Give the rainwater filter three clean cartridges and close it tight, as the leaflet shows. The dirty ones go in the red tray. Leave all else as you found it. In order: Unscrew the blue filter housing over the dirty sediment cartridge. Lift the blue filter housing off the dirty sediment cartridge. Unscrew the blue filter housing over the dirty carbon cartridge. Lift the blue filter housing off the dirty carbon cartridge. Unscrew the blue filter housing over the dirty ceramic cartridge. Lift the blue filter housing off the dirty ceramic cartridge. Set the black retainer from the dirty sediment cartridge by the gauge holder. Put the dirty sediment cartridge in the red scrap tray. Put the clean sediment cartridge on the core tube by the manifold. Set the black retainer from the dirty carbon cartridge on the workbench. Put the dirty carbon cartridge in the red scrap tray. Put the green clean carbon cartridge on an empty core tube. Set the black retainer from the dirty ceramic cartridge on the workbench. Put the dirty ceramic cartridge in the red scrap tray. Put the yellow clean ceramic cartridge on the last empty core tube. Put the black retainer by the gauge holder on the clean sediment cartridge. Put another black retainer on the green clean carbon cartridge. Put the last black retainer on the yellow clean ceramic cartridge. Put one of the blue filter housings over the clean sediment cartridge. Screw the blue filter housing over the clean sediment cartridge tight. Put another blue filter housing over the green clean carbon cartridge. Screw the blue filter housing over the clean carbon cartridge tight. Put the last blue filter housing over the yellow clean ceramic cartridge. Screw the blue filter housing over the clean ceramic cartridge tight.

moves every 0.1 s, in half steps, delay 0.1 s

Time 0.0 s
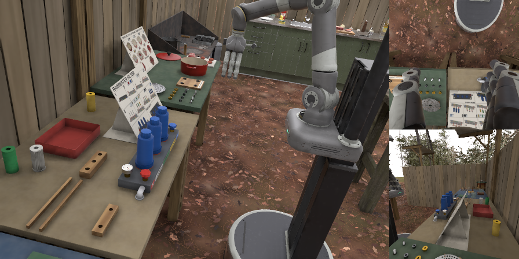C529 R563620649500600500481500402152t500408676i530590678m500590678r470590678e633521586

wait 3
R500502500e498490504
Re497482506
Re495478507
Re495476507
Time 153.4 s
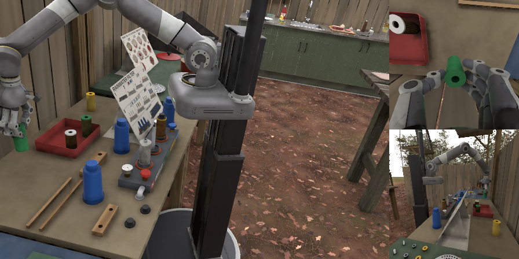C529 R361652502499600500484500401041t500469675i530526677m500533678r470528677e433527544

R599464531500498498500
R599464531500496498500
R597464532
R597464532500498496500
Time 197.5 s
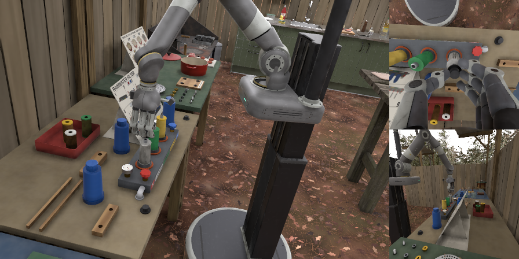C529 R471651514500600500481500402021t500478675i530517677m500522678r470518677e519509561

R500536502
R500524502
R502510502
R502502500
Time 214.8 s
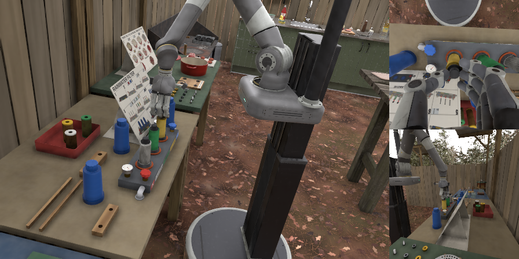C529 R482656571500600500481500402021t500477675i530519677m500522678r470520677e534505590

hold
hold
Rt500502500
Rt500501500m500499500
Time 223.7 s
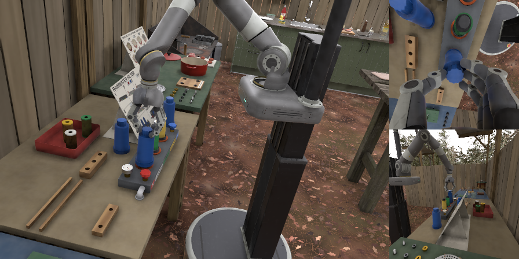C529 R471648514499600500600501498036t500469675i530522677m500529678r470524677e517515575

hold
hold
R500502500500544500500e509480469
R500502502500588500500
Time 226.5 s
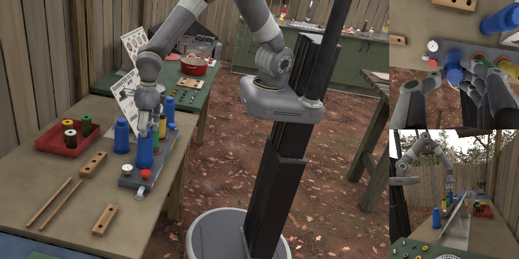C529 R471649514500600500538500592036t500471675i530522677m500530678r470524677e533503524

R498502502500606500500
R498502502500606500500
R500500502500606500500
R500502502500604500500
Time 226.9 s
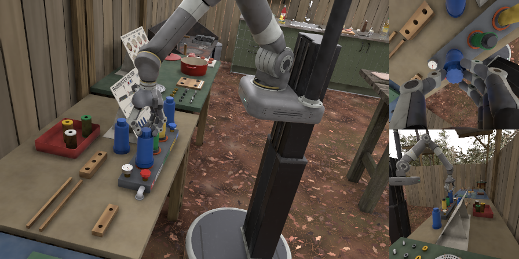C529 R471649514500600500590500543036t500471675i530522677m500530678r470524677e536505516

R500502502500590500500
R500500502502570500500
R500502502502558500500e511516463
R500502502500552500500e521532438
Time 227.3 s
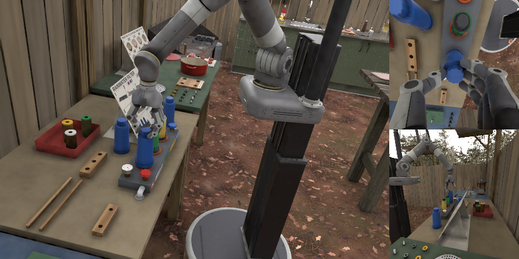C529 R471649514500600500598500480036t500471675i530522677m500530679r470524677e539508507

R500500500500534500500e519530444
Rt500507499m500488497r500499500
hold
hold
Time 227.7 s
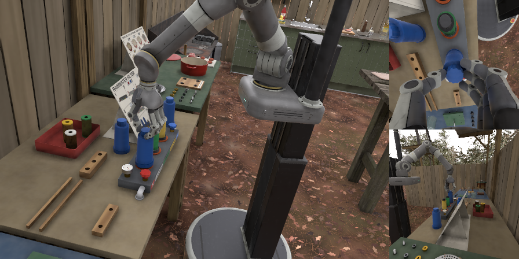C529 R471649515500600500592500460036t500471675i530522677m500530679r470523677e542512500

Rt500505499m500490497e501506492
R500502500500500500500t500502499m500496499
Rt500499500i500501500m500501500r500501500e505508488
R500502500500492500500t500498500i500502500m500502500r500503500
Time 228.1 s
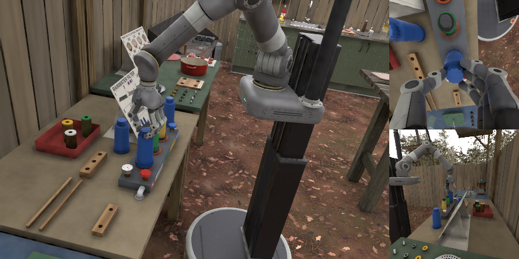C529 R471649515500600500592500460037t500471676i530522677m500531679r470523677e542513498

R500502500500452500500t500497500i500504500m500503500r500504500
R500500500500412500500t500496500i500505500m500504500r500505500
R500498500500396500500t500489500i500513501m500508500r500512501
R500498498500394500500t500491500i500513501m500505500r500511501
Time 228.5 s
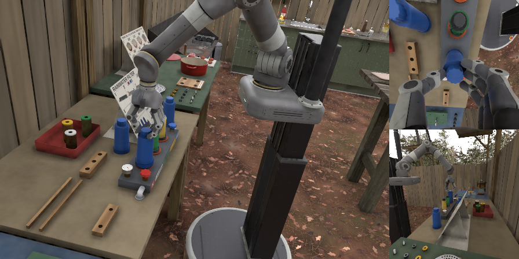C529 R471649514500600500600500506044t500467676i530526677m500535679r470527677e540510505

R500500498500394500500r500509501
R500500498498394500500r500505500
R502498500498394500500t500499500m500500499
R502498500500394500500i500502500
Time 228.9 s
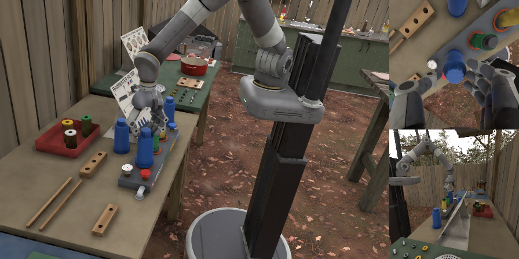C529 R471649514500600500554500584056t500459676i530537678m500539679r470538678e537506515

R502500500500394500500r500501500
R502500500500394500500
R502500502500394500500
R502498500500394500500
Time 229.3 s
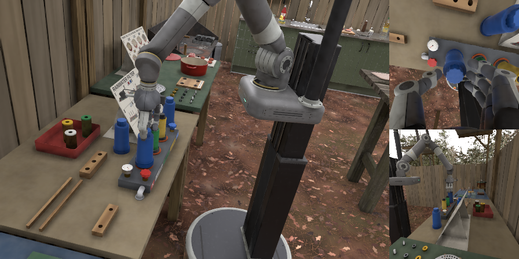C529 R471649514500600500474500597056t500459676i530539678m500539678r470538678e534503523

R502498500500394498500
R502500502500396498500
R500500502498396500500
R500500502498394500500
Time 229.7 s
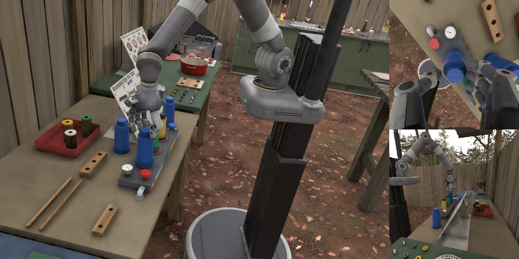C529 R472649514500600500417500555056t500459676i530539678m500539678r470538678e531502532

R500498502500394500500
R500498502500396500500
R500500502500394500500
R500500504500394500500
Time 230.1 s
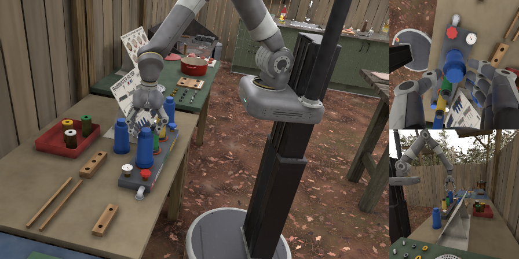C529 R472649514500600500403500475056t500459676i530539678m500539678r470538678e528502540

R498500502500394500500
R498500502500394500500
R498500502500394498500
R500500500500396498500
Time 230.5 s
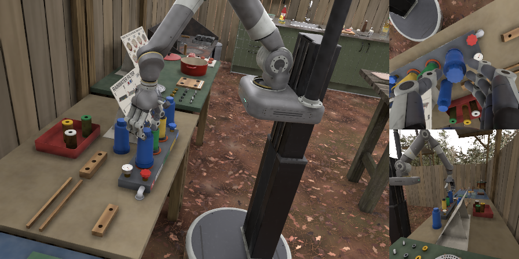C529 R472648515500600500454500411056t500459676i530539678m500539678r470538678e526504549

R498500500500396500500
R498500500500394502500
R498500500500394500500
R498500500500394500500
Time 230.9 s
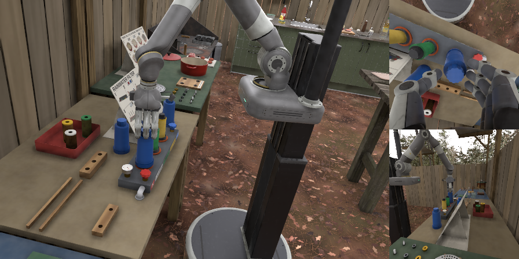C529 R471648515500600500544500410056t500459676i530539678m500539678r470538678e523506556

R498500498500394500500
R500500498500394500500
R500500498500394500500
R500500498500402500500e485518537
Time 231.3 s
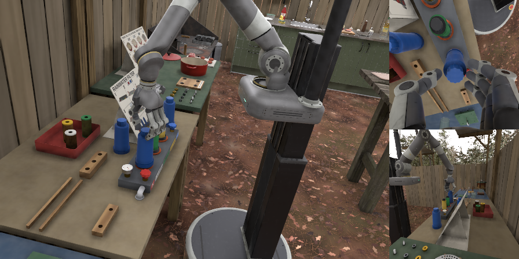C529 R471648515500600500593500462056t500459676i530539678m500539678r470538678e520509564

R500500500500440500500
hold
hold
hold
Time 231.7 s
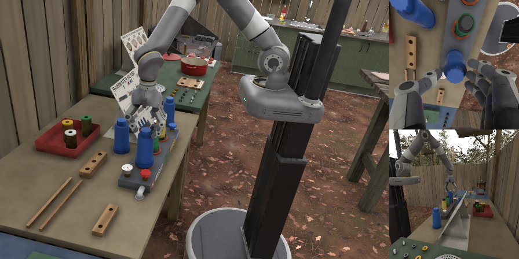C529 R471648514500600500600500499056t500459676i530539678m500539678r470538678e519511567

Rt500504500i500497500m500496500r500496500
Rt500512500i500489500m500488500r500489500
Rr500489500
Rt500512500i500489500m500489500r500489500
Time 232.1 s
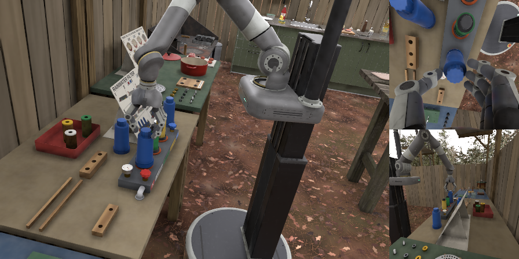C529 R471648514500600500600500498044t500465676i530533678m500533678r470533678e519511567

Rt500510500i500489500m500501500r500490500
Rt500501499i500502500m500499499r500501500
Rt500503498i500502500m500496499r500502500
Rt500505497i500503499m500492498r500502499
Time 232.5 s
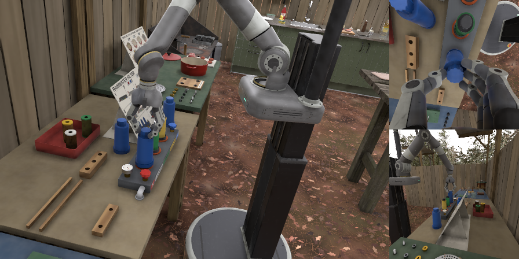C529 R471648514500600500600500498038t500471676i530525678m500533678r470525678e519511567

R502500500500506500500
R500500500500544500500t500508498i500497499m500491498r500497499
R500500502500584500500
R502498502500600500500
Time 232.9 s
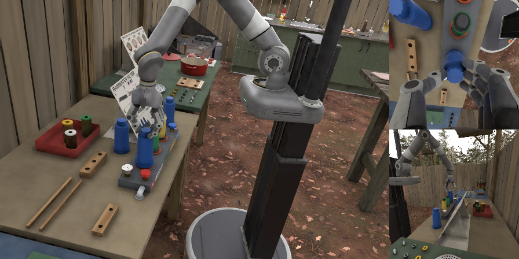C529 R471649515500600500597500474036t500471675i530526677m500531678r470525677e520509564

R502498502500604500500
R500500500500608500500t500508498i500499500r500499500
R502500500500608500500
R502500500500606500500
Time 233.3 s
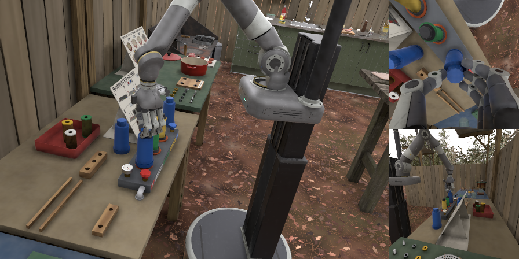C529 R471649515500600500547500412036t500472675i530525677m500531678r470524677e522506557

R502500500500606500500
R500500500502606500500
R500500500502606500500
R500500498500606500500
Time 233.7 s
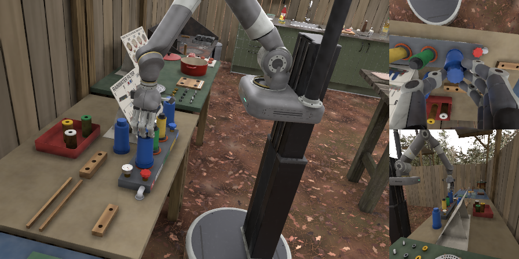C529 R472649515500600500466500406036t500472675i530524677m500531678r470523677e525504549

R500500500500606500500
R500500500500606500500e512496471
R500500498500606500500
R500500500500606500500
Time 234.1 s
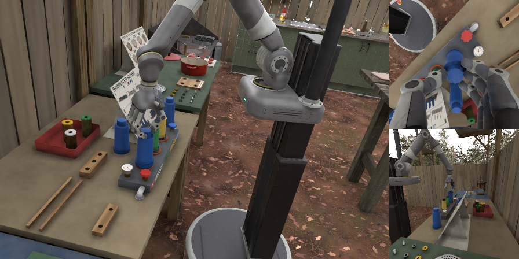C529 R472649514500600500408500462036t500472675i530524677m500531678r470523677e528503542

R498500500502606500500
R498500500502606500500
R498500500500606500500
R498500500500606500500
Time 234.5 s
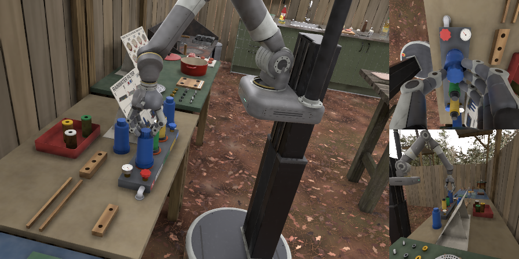C529 R472649514500600500409500542036t500472675i530524677m500531678r470523677e530503533

R498500500500606500500
R498500500500606500500
R500500502502606500500
R498500502502606500500
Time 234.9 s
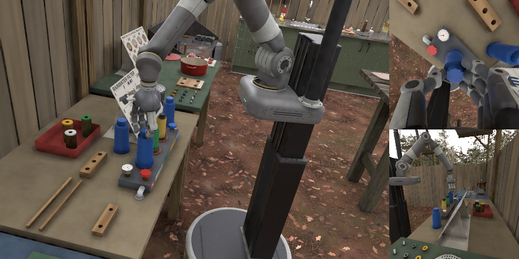C529 R471649514500600499471501596036t500471675i530524677m500531678r470523677e533503524

R498500502500606500500
R500500502500606500500
R500500502500606500500e513510463
R500500502502606500500
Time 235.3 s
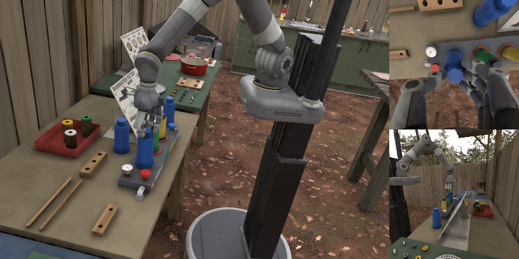C529 R471649514500600500551500586036t500472675i530524677m500531678r470523677e536506515

R500500502502606500500
R500500502500606500500
R500500502500606500500
R500500502500606500500i500499500m500490498r500499500
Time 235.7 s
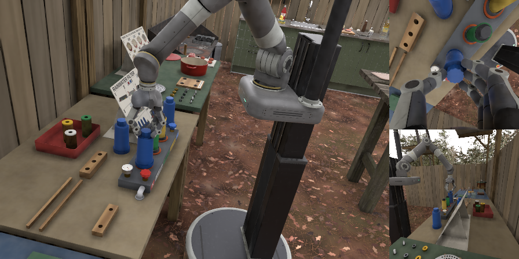C529 R471649514500600500598500520036t500472675i530524677m500531678r470523677e539510505

R502500502500602500500e521530444
R502500502500564500500
R500500500502520500500
hold
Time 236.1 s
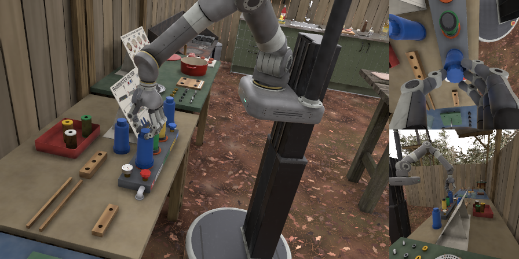C529 R471649515500600500592500461036t500472675i530523677m500531678r470522677e542514497

hold
R500500500500500500500t500507498m500491498e505504492
Rt500503499m500497499e507508485
Rt500499500i500501500m500501500r500501500e507508485
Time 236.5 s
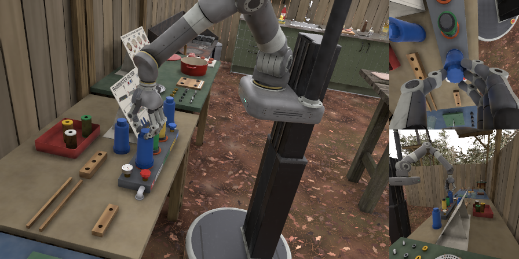C529 R471649515500600500592500461036t500472675i530523677m500531678r470522677e543515496

R500500500500492500500t500498500i500502500m500502500r500502500
R502500500500454500500t500496500i500504500m500503500r500504500
R502500498500412500500t500496500i500505500m500504500r500505500
R500498498500396500500t500489500i500512501m500508500r500513501
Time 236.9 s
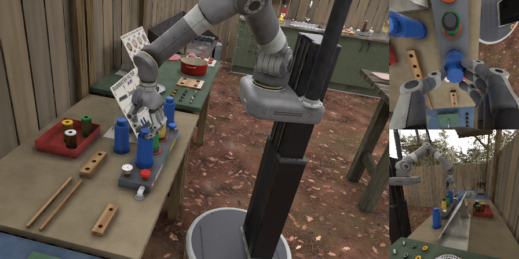C529 R471649514500600500599500485042t500469676i530526677m500534679r470525677e542513499

R500498500500394500500i500511501m500505500r500512501
R500500498498394500500t500493500i500509501m500502500
R500500498498394500500r500505501
R502498500500394500500
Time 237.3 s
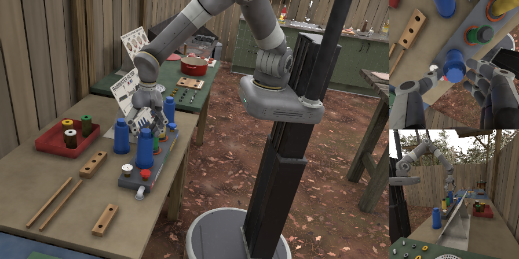C529 R471649514500600500577500563056t500460676i530537678m500539679r470537678e538508509

R502500500500394500500
R502500500500394500500
R502500500500394500500
R502498500498396500500i500501500
